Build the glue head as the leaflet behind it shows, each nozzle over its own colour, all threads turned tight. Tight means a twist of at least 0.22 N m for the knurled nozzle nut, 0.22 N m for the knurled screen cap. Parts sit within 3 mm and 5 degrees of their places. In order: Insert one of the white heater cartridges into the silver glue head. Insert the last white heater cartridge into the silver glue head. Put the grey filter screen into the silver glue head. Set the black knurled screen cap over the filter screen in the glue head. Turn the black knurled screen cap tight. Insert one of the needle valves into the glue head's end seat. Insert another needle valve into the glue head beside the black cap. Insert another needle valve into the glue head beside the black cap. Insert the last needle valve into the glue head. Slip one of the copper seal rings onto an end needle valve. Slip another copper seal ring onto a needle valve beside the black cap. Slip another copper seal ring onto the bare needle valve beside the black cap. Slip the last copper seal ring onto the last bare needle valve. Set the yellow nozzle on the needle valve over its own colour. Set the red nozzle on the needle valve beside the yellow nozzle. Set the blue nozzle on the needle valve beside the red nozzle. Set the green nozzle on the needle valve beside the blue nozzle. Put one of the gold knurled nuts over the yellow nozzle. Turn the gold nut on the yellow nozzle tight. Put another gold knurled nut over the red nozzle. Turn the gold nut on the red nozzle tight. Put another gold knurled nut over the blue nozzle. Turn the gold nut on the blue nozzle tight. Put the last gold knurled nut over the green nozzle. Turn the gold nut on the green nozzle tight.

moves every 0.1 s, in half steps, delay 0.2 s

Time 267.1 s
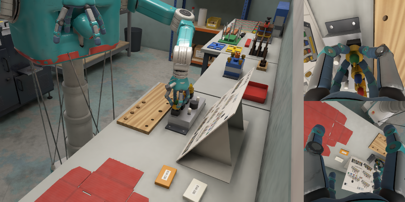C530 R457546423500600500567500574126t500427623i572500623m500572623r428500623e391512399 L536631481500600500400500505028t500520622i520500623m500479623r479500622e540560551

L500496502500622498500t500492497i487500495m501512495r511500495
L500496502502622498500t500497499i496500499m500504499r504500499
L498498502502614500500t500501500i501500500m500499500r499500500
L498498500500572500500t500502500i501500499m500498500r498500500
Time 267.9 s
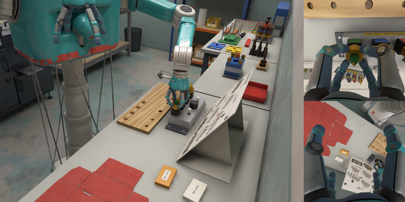C530 R457546423500600500567500574126t500427623i572500623m500572623r428500623e391512399 L536631481500600500469500595034t500524623i523500623m500477623r477500623e541556550

L498498500500450500500t500501500i502500500m500499500
L498496500500406500500m500498500r499500500
L498496502498384500500t500501500
L498496502498380500500t500501500
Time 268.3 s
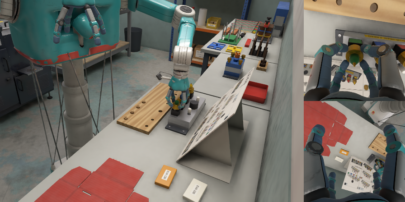C530 R457546423500600500567500574126t500427623i572500623m500572623r428500623e391512399 L536631481500600500447500585036t500525623i525500623m500475623r475500623e541556550

L500498502500378500500r499500500
L498498500500378502500
L498496500498378500500
L498496502500378500500
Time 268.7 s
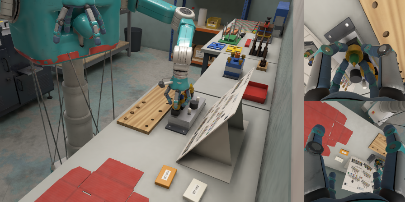C530 R457546423500600500567500574126t500427623i572500623m500572623r428500623e391512399 L536631481500600500400500501039t500526623i526500624m500474623r474500623e540559551

L498498502500378502500e494522504
L498498502500380500500
L500498502500380500500
L498498500498378500500
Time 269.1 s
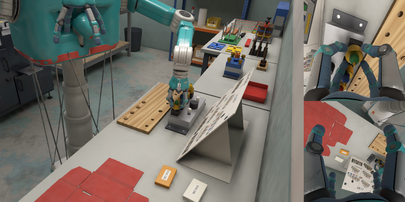C530 R457546423500600500567500574126t500427623i572500623m500572623r428500623e391512399 L536631481500600500428500430039t500526623i526500624m500474623r474500623e540562551

L498498500498378500500
L498496502500378500500
L500496502500378500500
L498498502500378500500
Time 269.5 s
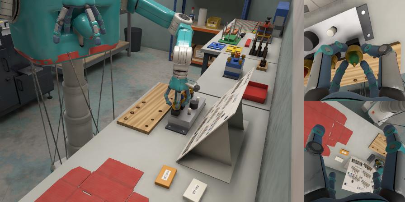C530 R457546423500600500567500574126t500427623i572500623m500572623r428500623e391512399 L536631481500600500521500402039t500526623i526500624m500474623r474500623e538566552

L498498500500378500500
L498496500498380502500
L498498502498380502500e488530505
L500498502500378500500
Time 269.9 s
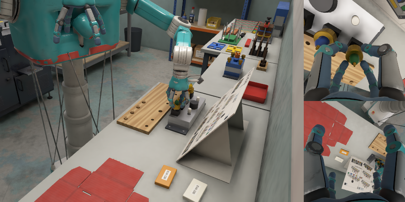C530 R457546423500600500567500574126t500427623i572500623m500572623r428500623e391512399 L536631481500600500589500455039t500526623i526500624m500474623r474500623e537570553

L500498500500378500500
L498496500500380500500t500496500i495500500m500505500r503500500
L498496500500380500500t500495500i494500500r504500500
L498496500500386502500i494500500m500505500
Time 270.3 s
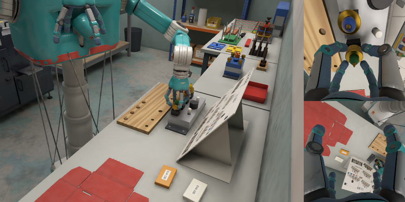C530 R457546423500600500567500574126t500427623i572500623m500572623r428500623e391512399 L536632481500600500595500532039t500526623i526500624m500474623r474500623e535575553

L500496500498428500500t500499500i494500499m500506500r504500500
L500498500498474500500t500501500i499500499m500503500r504500500
L498498500500496500500m500501499r504500500
Lt500496498i493500497m500507497r504500498
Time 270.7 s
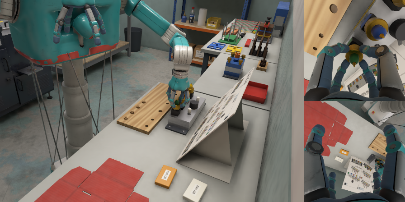C530 R457546423500600500567500574126t500427623i572500623m500572623r428500623e391512399 L536631481500600499556500583031t500523623i522500624m500478624r478500623e532579553

L500498502500508500500t500490496i485500494m500514494r511500495
L500498502500550500500t500487495i480500491m500519491r516500492
L498496502500594498500m500518492
L500496502500616498500t500489496i482500492
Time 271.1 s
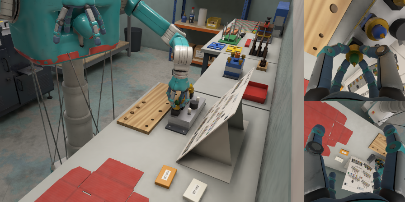C530 R457546423500600500567500574126t500427623i572500623m500572623r428500623e391512399 L536632481500600500568500574028t500521623i521500623m500480623r479500622e533578553

L500498502500622498500
L500498502500622498500t500489495i481500491m500519491r516500492
L500496502500622498500i482500492m500518492r515500493
L500498500502622500500t500488494i480500490m500520490r517500492
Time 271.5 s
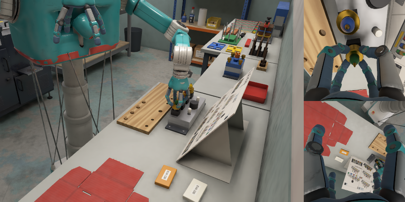C530 R457546423500600500567500574126t500427623i572500623m500572623r428500623e391512399 L536632481500600499600500495028t500521623i520500623m500480623r479500622e536573553

L500498500502622500500t500486494i478500489m500522489r519500491
L498496500500622498500t500490496i482500492m500518492r515500494
L498496500500622498500r515500493
L498496500500620500500
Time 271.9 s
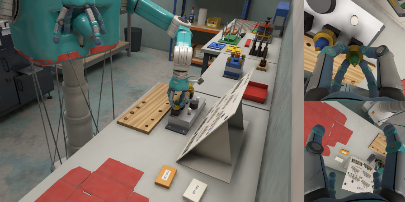C530 R457546423500600500567500574126t500427623i572500623m500572623r428500623e391512399 L536632481500600500558500419028t500521623i520500623m500480623r479500622e538568552

L500498500500622500500t500489495
L498498500500622500500i481499491m499519491r516499493
L498498500500622500500i482499491m499518491r515499493
L498496500500620500500m499518491
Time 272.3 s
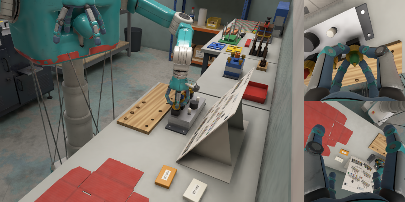C530 R457546423500600500567500574126t500427623i572500623m500572623r428500623e391512399 L536632481500600500473500404028t500521623i520500623m500480623r479500622e539564552

L498496500500620498500m499518491
L498498500500622498500m499518491r515499493
L498496500500622500500i482499492m499518492r515499494
L498496500500622500500
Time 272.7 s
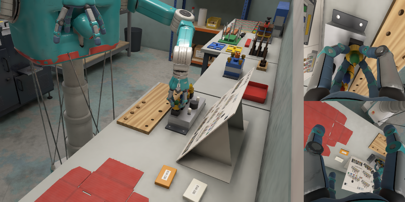C530 R457546423500600500567500574126t500427623i572500623m500572623r428500623e391512399 L536632481501600500413500450028t500521623i520500623m500480623r479500622e540561551

L498498500500622500500m499518491r515499493
L498498502500622500500i482499491m499518491r515499493
L498498502500622498500t500492496i487499494m499514494r512499495
L498498502500622498500t500497499i495500498m500505498r504500499
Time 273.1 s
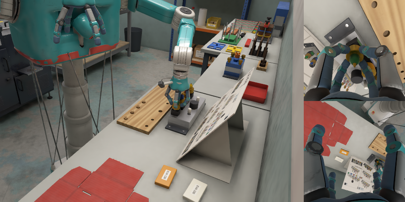C530 R457546423500600500567500574126t500427623i572500623m500572623r428500623e391512399 L536632481500600499412500547028t500521623i520500623m500480623r479500623e541557550

L498496502502614498500t500501500i501500500m500499500r499500500
L498498502502572500500t500502500i502500500m500498500r498500500
L498498502500528500500t500503500i503500500m500497500r497500500
Lt500504500i503500500m500497500r496500500
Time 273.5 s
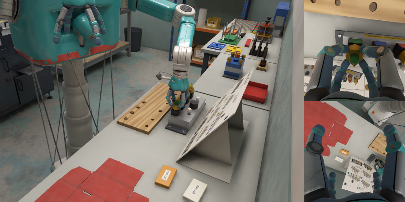C530 R457546423500600500567500574126t500427623i572500623m500572623r428500623e391512399 L536632481500600500467500595032t500523623i522500624m500478624r478500623e541555550

Lt500502500
Lt500501500i503500500m500497500r498500500
hold
L500498500500472500500t500501500
L500496500500424500500e498512502
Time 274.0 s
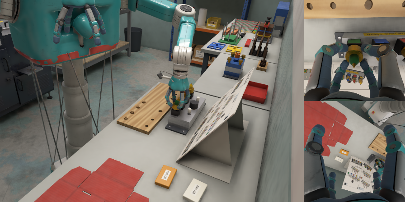C530 R457546423500600500567500574126t500427623i572500623m500572623r428500623e391512399 L536632481500600500470501595037t500526623i525500624m500475624r474500623e541555550

L498496500500392502500
L498498502500380502500
L500496502500380500500
L498496502500378500500
